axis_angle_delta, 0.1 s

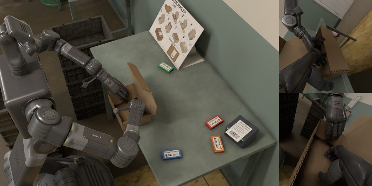R 437 -17 17, 2 0 -100, 26 97 0, 55, tips 15 14 124, 21 85 125, 5 82 125, -12 83 122, -27 86 109. L 418 125 50, 46 9 -88, -21 98 -1, 71, tips 15 -4 124, 21 -92 125, 4 -89 126, -12 -90 122, -28 -87 109. Base. Camera 72 -1005 1415, 25 60 -76, 91 -41 -3

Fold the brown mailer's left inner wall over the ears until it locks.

right position: -0.2 -0.3 -0.9; rotation: -0.95 0.28 -0.10 0.6; gripper: 5.6; thumb: 0.0 -0.2 0.1; index: 0.0 -0.1 0.0; middle: 0.0 -0.1 0.0; ring: 0.0 -0.1 0.0; little: 0.0 -0.1 0.0
left position: 0.1 0.1 -0.2; rotation: 0.37 0.00 -0.93 1.4; gripper: 6.5; thumb: 0.0 -0.5 0.0; index: 0.0 0.1 0.0; middle: 0.0 0.5 0.0; ring: 0.0 0.4 0.0; little: 0.0 0.5 0.0
base: 0.0 0.0 0.0
